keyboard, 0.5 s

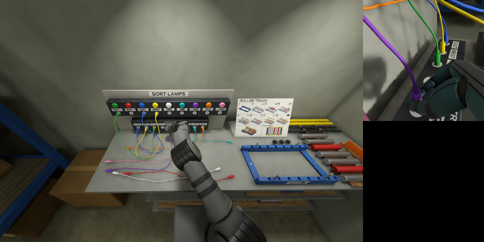R -85 651 641, 4 73 69, -100 0 5, 2, tips 12 29 105, 13 50 105, 5 37 53. Base. Head 0 42. Camera 741, 0 66 75, 100 0 0

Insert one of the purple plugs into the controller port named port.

> d3 w6 q2 x2 thumb 1 7 -7 index 2 -7 -7 middle 0 1 -1
